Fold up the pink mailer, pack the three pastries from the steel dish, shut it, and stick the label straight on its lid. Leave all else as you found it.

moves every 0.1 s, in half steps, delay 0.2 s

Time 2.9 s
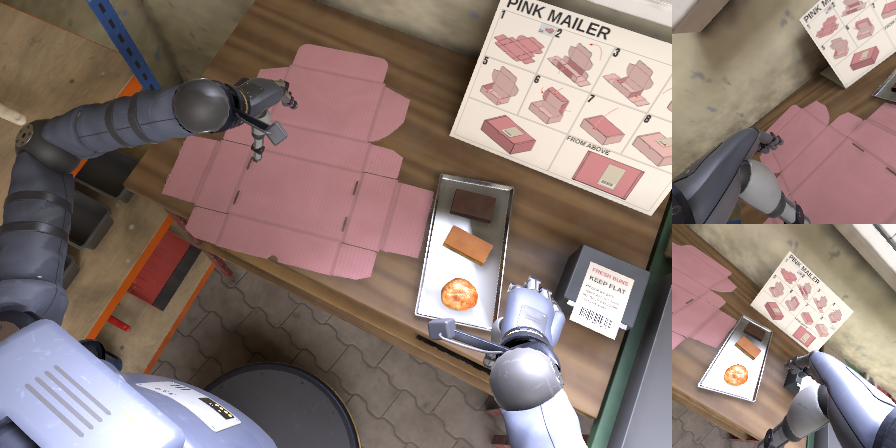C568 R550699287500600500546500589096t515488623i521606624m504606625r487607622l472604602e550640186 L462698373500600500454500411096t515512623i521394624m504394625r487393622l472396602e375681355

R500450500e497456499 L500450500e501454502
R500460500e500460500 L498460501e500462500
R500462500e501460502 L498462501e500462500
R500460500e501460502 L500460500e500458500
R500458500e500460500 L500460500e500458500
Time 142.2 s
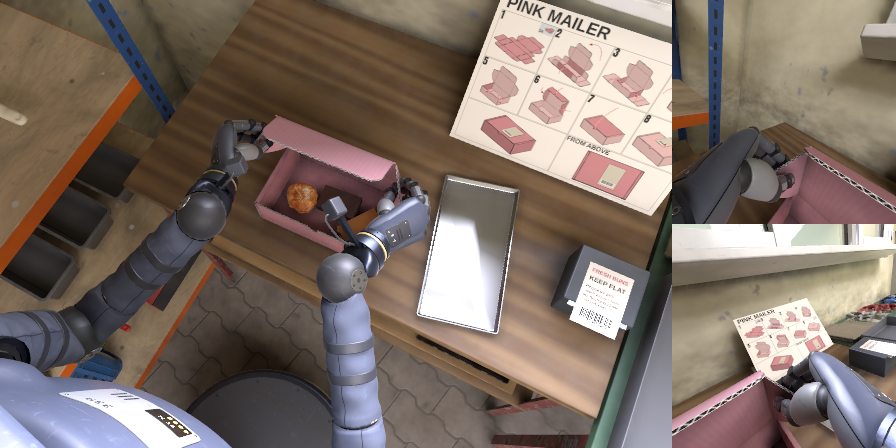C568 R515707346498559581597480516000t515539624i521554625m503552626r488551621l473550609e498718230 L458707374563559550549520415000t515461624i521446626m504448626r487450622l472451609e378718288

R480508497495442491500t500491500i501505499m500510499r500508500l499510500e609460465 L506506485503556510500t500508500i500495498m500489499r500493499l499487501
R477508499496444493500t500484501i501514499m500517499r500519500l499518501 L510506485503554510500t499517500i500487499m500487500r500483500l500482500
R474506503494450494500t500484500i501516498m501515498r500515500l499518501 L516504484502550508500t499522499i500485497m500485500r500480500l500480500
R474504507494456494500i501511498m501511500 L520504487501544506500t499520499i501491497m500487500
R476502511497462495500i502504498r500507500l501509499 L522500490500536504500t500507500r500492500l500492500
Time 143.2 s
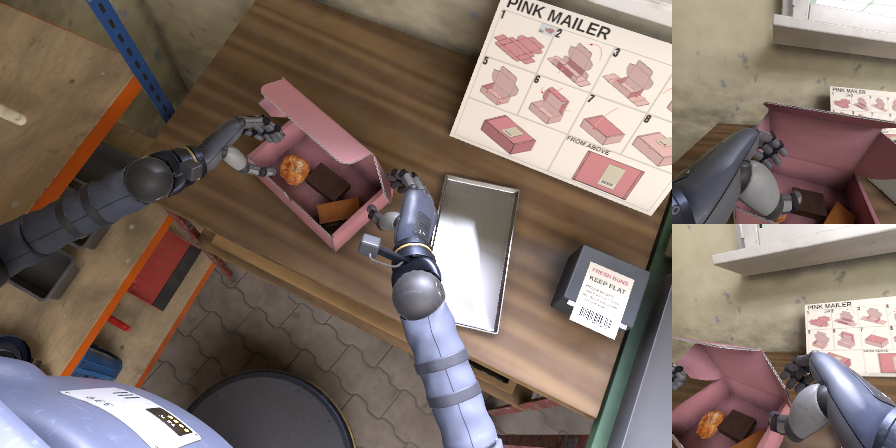C568 R509709343452566558557474578044t515519624i522581624m504575625r488576622l473577609e541696219 L458709367574567500477526406046t515484624i521421623m504425625r487424621l472423609e343695313

R564488508490472485500 L466488555506528515500
R552488515491474484500 L478488551507526517500
R536486512496480489500 L487488535505520513500
R516490505497488495500 L493488517503512505500e508492510
R504496500 Le504510498
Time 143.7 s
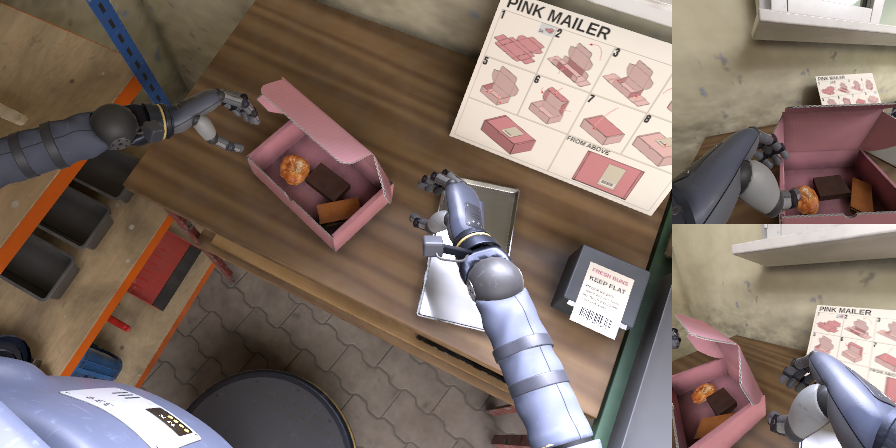C568 R526707341448577538531475592042t515519624i521575625m504575625r488576622l473577609e559668222 L446708378562577485449525417042t515482625i521425625m504425625r487424621l472423609e333666329

hold
L500500500
hold
L500500500t500499500i500501500m500501500
L507510487507502512500t500491500i500509500m500509500r500509500l500509500
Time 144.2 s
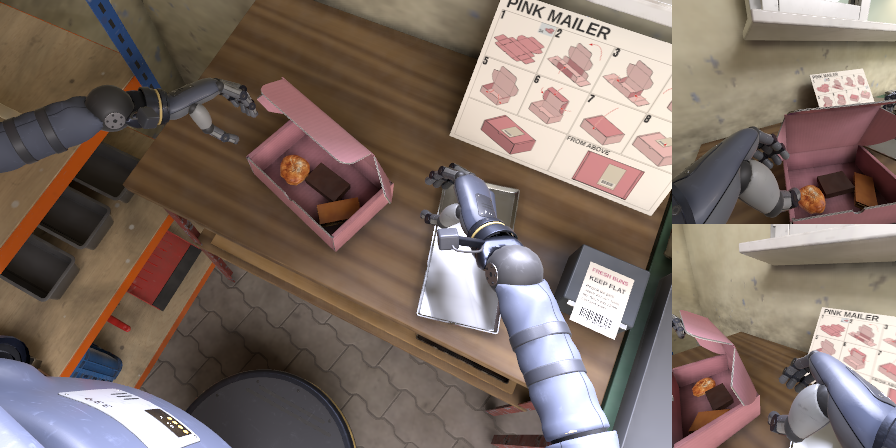C568 R528706341448578535525475594041t515519624i521575625m504575625r488576622l473577609e560665223 L445706380559579483444524421042t515482625i521425625m504425625r487424621l472423609e334665330

L516526471515506528500t500495499i500502500m500501500r500506500l500505500
L524536460522506540500t500498500i500502500m500502500r500502500l501501500
L529544452526506547500t500496500i500505500m500505500r500504500l501504500
L530552451527506549500t500497500i500505500m500505500
L527558462525506541500t500496500i500505500m500505500
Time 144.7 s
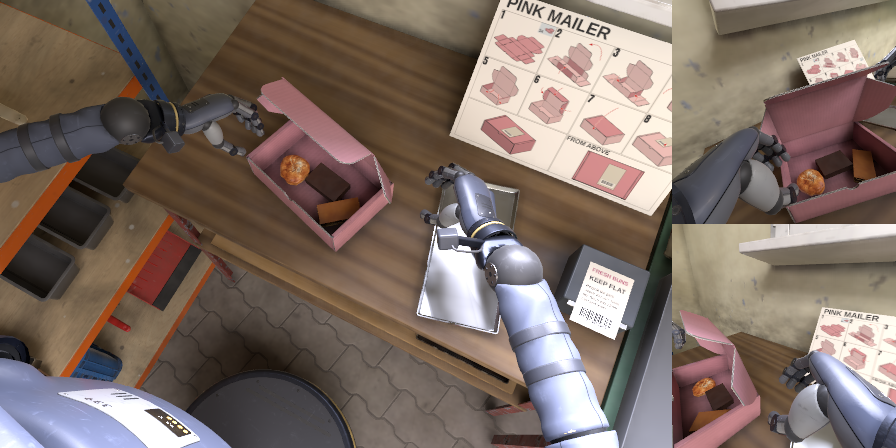C568 R528706341448578535525475594041t515519624i521575625m504575625r488576622l473577609e560665224 L448713374539592491436520426033t515477624i521429625m504429625r487430621l472427610e337667331

L522564474519504531500t501491498i500505499m500502499r500502500
L515574482513502520500t502481494i499510497m501505498
L512572489510500510500t500498500i500502500m500501500
L507544496507500505500t500496499i500503499m500502499
L504514498t499510503i500495502m500498501
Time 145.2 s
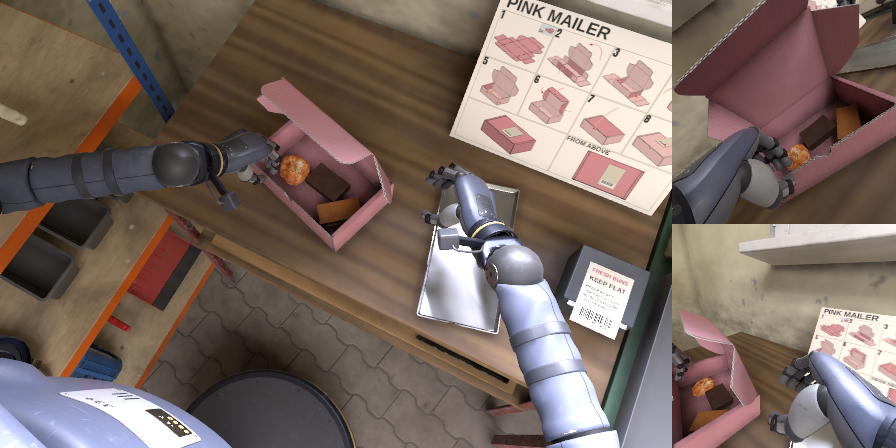C568 R528706341448578535525475594041t515519624i521575625m504575625r488576622l473577609e560665223 L453731367510599507429513431008t516462621i521440624m504437624r487435621l473433610e350677333

Lt499507502i500496501
L499500498
R499500498500502500500t500503501i500496500m500495500r499496500l500495500 Lt500498500i500504500m500503500r500504500l500505500
R493496492502514504500t500504501i500495500r499495500e498510483 Lt500495500m500504500r500505500
R490488485504526507500t500504500i500495500m500495500r500495500l500495500e490530469 Li500505500m500505500r500505500l500506500
